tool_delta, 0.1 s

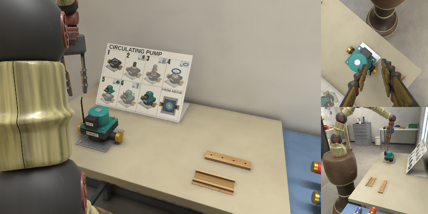R -276 398 821, 8 98 -20, -92 0 -39, 36. Base. Camera 618, 2 49 87, 100 -4 0

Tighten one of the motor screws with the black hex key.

R497490509497487517500 B500500500
